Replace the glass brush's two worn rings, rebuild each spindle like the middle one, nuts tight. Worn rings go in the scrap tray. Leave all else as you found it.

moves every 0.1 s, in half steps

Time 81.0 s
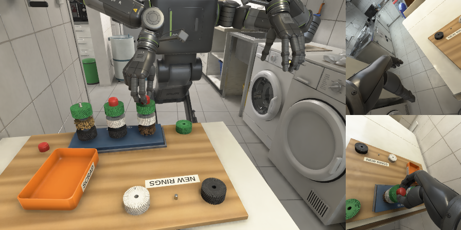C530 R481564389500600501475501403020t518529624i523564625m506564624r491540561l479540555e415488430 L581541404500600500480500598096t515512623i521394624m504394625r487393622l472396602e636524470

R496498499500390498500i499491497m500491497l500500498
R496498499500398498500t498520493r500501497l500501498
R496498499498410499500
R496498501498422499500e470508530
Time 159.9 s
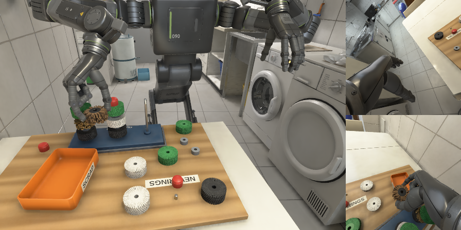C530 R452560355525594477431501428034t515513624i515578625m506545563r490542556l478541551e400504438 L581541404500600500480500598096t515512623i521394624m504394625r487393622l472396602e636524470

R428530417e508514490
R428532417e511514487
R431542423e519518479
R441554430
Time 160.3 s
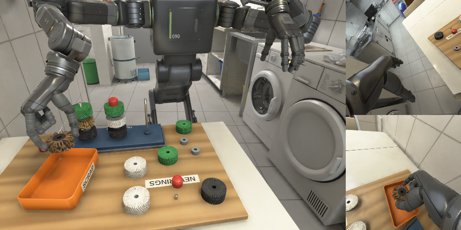C530 R437568338525594477431501428034t515513624i515578625m506545563r490542556l478541551e402507436 L581541404500600500480500598096t515512623i521394624m504394625r487393622l472396602e636524470

R459558451
R480558476
R494538493
R500518500t502516498r500501499
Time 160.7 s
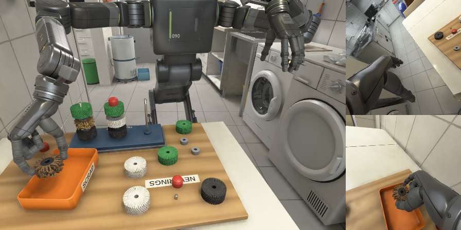C530 R432578333525594477431500428034t515513624i515578625m506545563r490542556l478541551e406512432 L581541404500600500480500598096t515512623i521394624m504394625r487393622l472396602e636524470

hold
hold
hold
hold
hold
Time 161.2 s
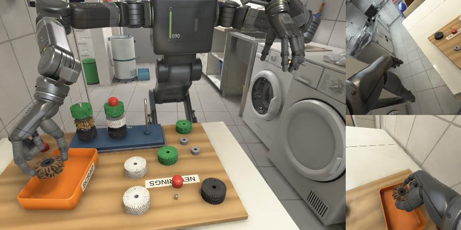C530 R433579333525594477431500428034t515513624i515578625m506545563r490543556l478541551e406512432 L581541404500600500480500598096t515512623i521394624m504394625r487393622l472396602e636524470

R502518501
R504542501
R504562501e516524488
R502564501e517526485
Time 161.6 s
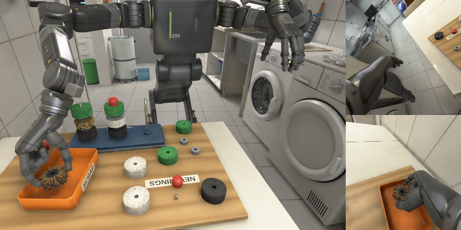C530 R433589333525594477431500428034t515513624i515578625m506545563r490543556l478541551e408516430 L581541404500600500480500598096t515512623i521394624m504394625r487393622l472396602e636524470

R502552501e514522490
R500530502e509516494
R500510502e505506497
hold
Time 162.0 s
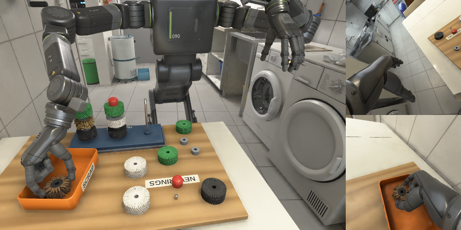C530 R433595333525594476431500428034t515513624i515578625m506545563r490543556l478541551e410519429 L581541404500600500480500598096t515512623i521394624m504394625r487393622l472396602e636524470

hold
R500500502
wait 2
R500498502t500508499i500492499
R500496502t500499500i500499500
R500494502i500501500
R500488502t500499500i500502500
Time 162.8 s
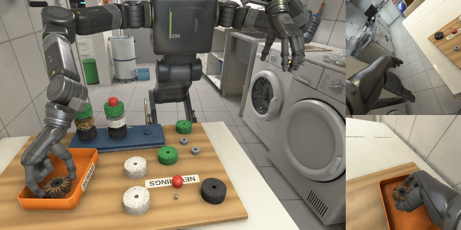C530 R433595333524594477431500428036t515510624i515579625m506545563r490543556l478541551e410519429 L581541404500600500480500598096t515512623i521394624m504394625r487393622l472396602e636524470

R500468502t500499500i500502500
R507450502t500498500i500503500
R532442502500498498500t500493500i500509500m500499504r500499504l500500502
R560448501500494498500t500493500i500510500m500498507l500499503
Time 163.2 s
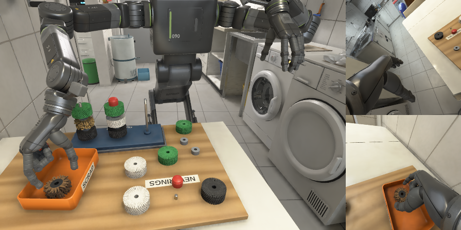C530 R437585333526594476432500427044t515506624i515586626m506544565r490542558l478541552e408516430 L581541404500600500480500598096t515512623i521394624m504394625r487393622l472396602e636524470

R586470499500490500500m500499508r500498507l501498506e530484478
R604488496500488502500m500500506e546490468
R615498498500488500500m500501504r500500503l500500503e551500466
R613498498500488500500m500501503r500500502l500500502e554502468
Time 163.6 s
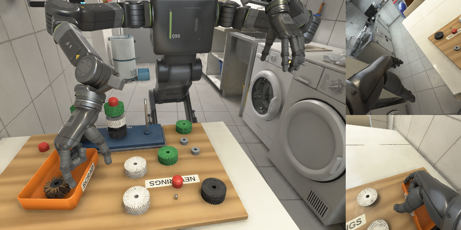C530 R459583332527594479438500422049t515503624i515590625m506543573r490541563l478540557e416514424 L581541404500600500480500598096t515512623i521394624m504394625r487393622l472396602e636524470

R612496501500488500500m500500502r500500502e558502469
R612496501500488500500e563502470
R611498499500488500500r500500502l501500501e569502470
R609500499500488500500
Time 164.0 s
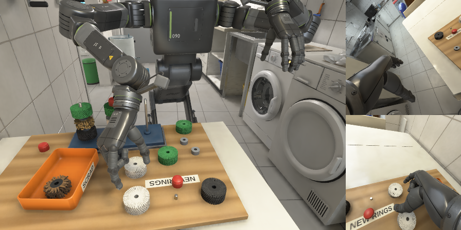C530 R483583332529594482445500416049t515503624i515590625m506543574r490541566l479539559e429514418 L581541404500600500480500598096t515512623i521394624m504394625r487393622l472396602e636524470

R609498499498488500500
R609498499498488500500
R609498499500488498500e582508481
R609498499500488498500e589508484
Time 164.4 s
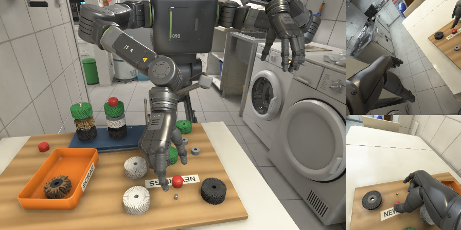C530 R503584331530594484452500412049t515503624i515590625m506543574r490541566l479539559e445516414 L581541404500600500480500598096t515512623i521394624m504394625r487393622l472396602e636524470

R607496498500488500500e589508492
R601500499500488500500
R572510500498492500500
R537522501498496500500
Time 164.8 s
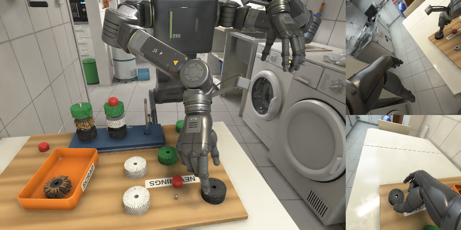C530 R524585331531594486459500409049t515503624i515590625m506543574r490541566l479539559e462519412 L581541404500600500480500598096t515512623i521394624m504394625r487393622l472396602e636524470

R511516501
R500504500
hold
R499498502
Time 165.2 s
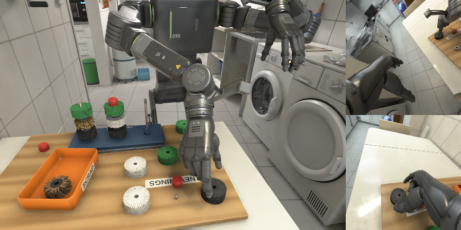C530 R525587330531594486459500409049t515503624i515590625m506543574r490541566l479539559e464521413 L581541404500600500480500598096t515512623i521394624m504394625r487393622l472396602e636524470

hold
hold
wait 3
R497498503
hold
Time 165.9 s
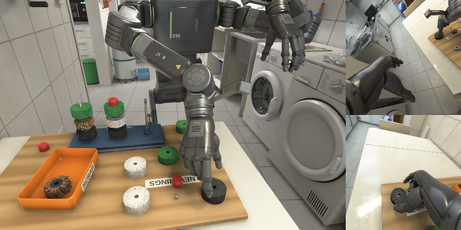C530 R525587331531594486459500409049t515503624i515590625m506543574r490541566l479539559e464521413 L581541404500600500480500598096t515512623i521394624m504394625r487393622l472396602e636524470

R496498501
hold
hold
R500520502t500502500i500498500
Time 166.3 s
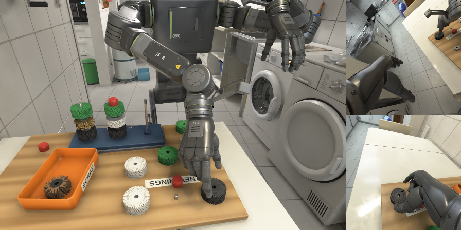C530 R525587330531594486459500409049t515503624i515590625m506543574r490541566l479539559e464521413 L581541404500600500480500598096t515512623i521394624m504394625r487393622l472396602e636524470

R500542502t500505500i500496500m500500499r500500499
R500548502t500502500i500498500m500501500r500499500
R500532500m500501500
R499516502i500501500m500500501
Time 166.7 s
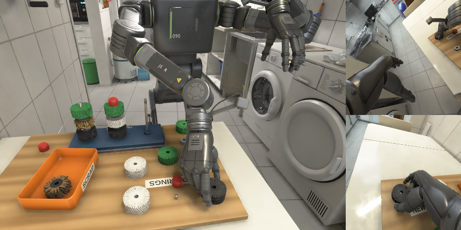C530 R525596330531594486459500409046t515505624i515588625m506544574r490540566l479539559e467526414 L581541404500600500480500598096t515512623i521394624m504394625r487393622l472396602e636524470

R499504502
hold
hold
Rt500503500i500498500
Rt500508500i500492500
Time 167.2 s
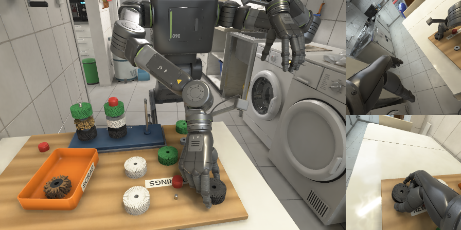C530 R525597330531594486459500409044t515507624i515587625m506544575r490540566l479539559e467527414 L581541404500600500480500598096t515512623i521394624m504394625r487393622l472396602e636524470

Rt500512500i500488500
Rt500506500i500493500
Ri501499500m500500499r500501499
Rt500508499i501494499m500500497r500500497l500500498
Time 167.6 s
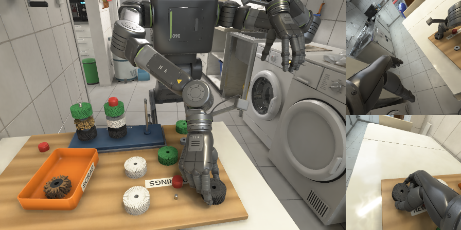C530 R526597330531594486459500409036t515511624i515580626m506544574r490540566l479539559e467527414 L581541404500600500480500598096t515512623i521394624m504394625r487393622l472396602e636524470

Rt500514499i501488499
Rt501513499i501489499m500500497r500500497l501500497
Rt502517498i501486498m500500497r500500497
Rm500500497r500500497l501501498
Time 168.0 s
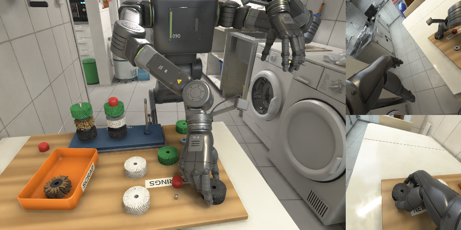C530 R526597330531594486459500409034t515513624i515579625m506544570r490540562l479540556e467527414 L581541404500600500480500598096t515512623i521394624m504394625r487393622l472396602e636524470

Rm500500497r500500497l500500498
Rm500500497r500500497l500500498
hold
R499494502m500500497r500501497l500501498
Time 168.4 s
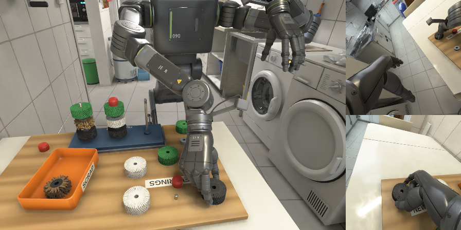C530 R526597330531594486459500409034t515513624i515579625m506544567r490540559l479540553e467527414 L581541404500600500480500598096t515512623i521394624m504394625r487393622l472396602e636524470

R497474503
R494452508m500500497l500501498e480466495
R476438529500504498500e449448492
R456438554500510500500m500501498r500501499l500501499e422444495
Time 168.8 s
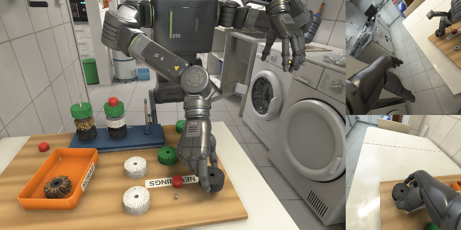C530 R524589333531594485458500409033t515513624i515579625m506544564r490541557l478541551e461520413 L581541404500600500480500598096t515512623i521394624m504394625r487393622l472396602e636524470

R442442572502512500500e409448500
R438448582502512500500e409454508
R437450584502514500500r499502499e413456516
R439452584502514500500e422460520
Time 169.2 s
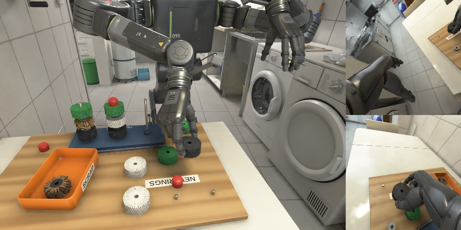C530 R510576350530594482448500414034t515513624i515579625m506545563r490542556l478542551e442510414 L581541404500600500480500598096t515512623i521394624m504394625r487393622l472396602e636524470

R439454584502514501500
R438452582500512502500
R436452582500512500500
R438452582502514500500e436468533
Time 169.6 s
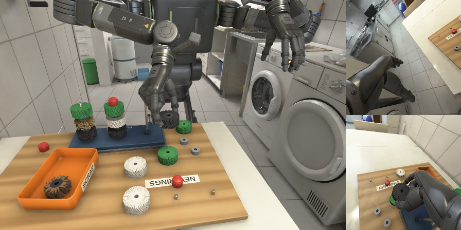C530 R497566367528594479441500420034t515513624i515579625m506545563r490543556l478542551e427504420 L581541404500600500480500598096t515512623i521394624m504394625r487393622l472396602e636524470

R439450584502514501500
R440450581502514501500
R441458577502514500500
R447462569502512500500
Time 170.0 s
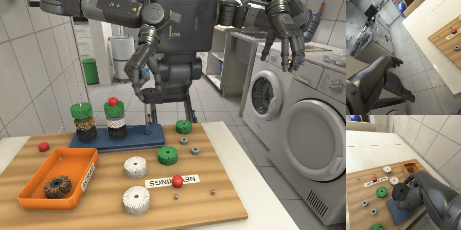C530 R486558381526594476434500425034t515513624i515579625m506545563r490543556l478542551e414499427 L581541404500600500480500598096t515512623i521394624m504394625r487393622l472396602e636524471

R463484551502508501500e469490524 Le502500500
R479504530
R491510515
hold
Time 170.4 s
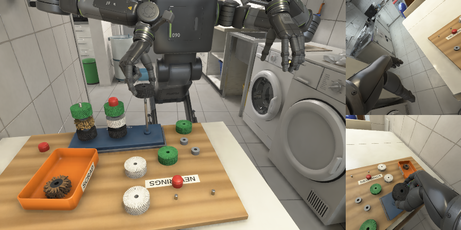C530 R480557389525594476431500428034t515513624i515579625m506545563r490543556l478542551e410498431 L581541404500600500480500598096t515512623i521394624m504394625r487393622l472396602e636523471

hold
hold
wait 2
R502498501
hold
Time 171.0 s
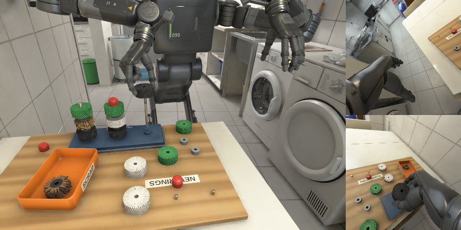C530 R481557389525594477431500428034t515513624i515579625m506545563r490543556l478542551e410498431 L581541404500600500480500598096t515512623i521394624m504394625r487393622l472396602e636523471

hold
hold
R499510502
R499520504
R501522504
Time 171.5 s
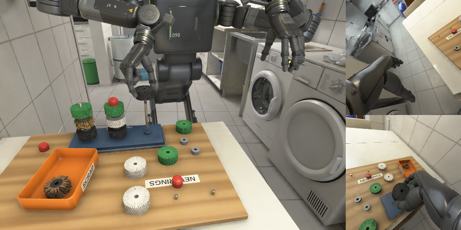C530 R480559389525594477431500428034t515513624i515579625m506545563r490543556l478542551e410499430 L581541404500600500480500598096t515512623i521394624m504394625r487393622l472396602e636523471

R500514502
R500506500
hold
hold
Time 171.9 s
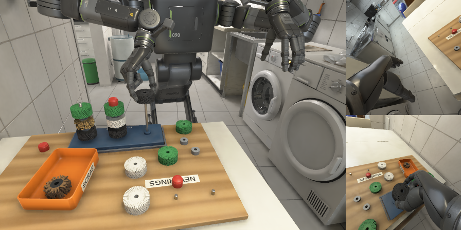C530 R481561389525594477431500428034t515513624i515579625m506545563r490543556l478542551e410501430 L581541404500600500480500598096t515512623i521394624m504394625r487393622l472396602e636523471

hold
R499518502
R499540502
R500556502e512524489
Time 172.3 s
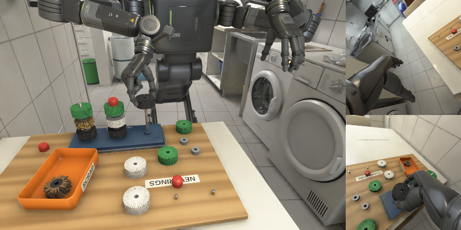C530 R480567389525594477431500428034t515513624i515579625m506545563r490543556l478542551e411503429 L581541404500600500480500598096t515512623i521394624m504394625r487393622l472396602e636523471

R500560502e512526489
R501564504e510532489
R499564504e512530489
R499564502
